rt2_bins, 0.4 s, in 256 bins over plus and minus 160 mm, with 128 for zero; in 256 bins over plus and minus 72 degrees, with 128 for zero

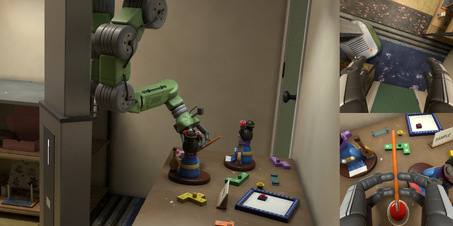R 320 -272 880, 30 -57 -77, -88 -47 0, 4, tips 18 -11 129, 18 10 129, -18 10 129, -18 -10 129. L 173 459 861, 0 0 -100, 42 91 0, 126, tips 18 74 147, 18 -74 147, -18 -74 147, -18 74 147. Base. Camera -588 -1533 1385, 50 83 -23, 86 -50 6

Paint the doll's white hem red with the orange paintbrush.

0 137 132 150 132 125 99 255 128 128 128 128 128 128 128 128 128 128 128 128 128 128 128 128 128 128 0 128 128 128 128 128 128 128 128 128 128 128 128 128 128 128
